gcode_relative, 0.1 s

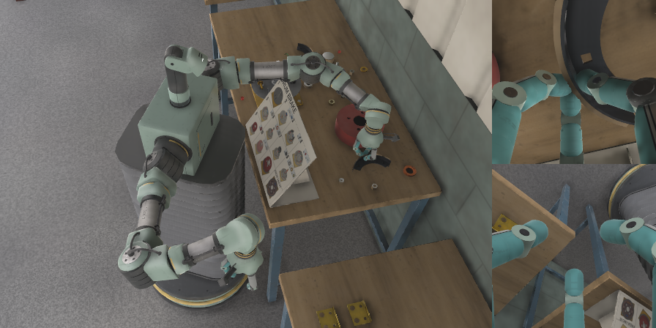R 379 -451 271, 0 0 -100, -64 77 0, 50, tips 0 -33 147, 29 16 147, -28 17 147. L 650 234 75, 0 0 -100, 61 -79 0, 1, tips 0 11 145, 5 -6 143, -4 -6 143. Base. Camera 547 -989 1518, -18 58 -80, 96 29 0

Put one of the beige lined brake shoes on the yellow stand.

T1 G91 G1 X0.0 Y0.0 Z0.0 A0.0 B0.0 C0.0 S50.1
T2 G91 G1 X0.0 Y0.0 Z0.0 A0.0 B0.0 C0.0 S47.6
